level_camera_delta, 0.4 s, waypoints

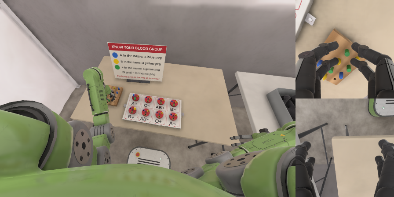R 558 657 85, 0 100 0, -99 0 16, 126, tips 18 -74 147, 18 74 147, -18 74 147, -18 -74 147. L -286 687 392, 0 100 0, -90 0 -44, 24, tips 18 20 146, 18 -20 147, -18 -20 147, -18 20 147. Base. Camera 767, 0 87 50, 100 0 0

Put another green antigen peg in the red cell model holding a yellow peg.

R500500500 L494511500500500501499t500499501i500500500m500501500r500500500 B500500500
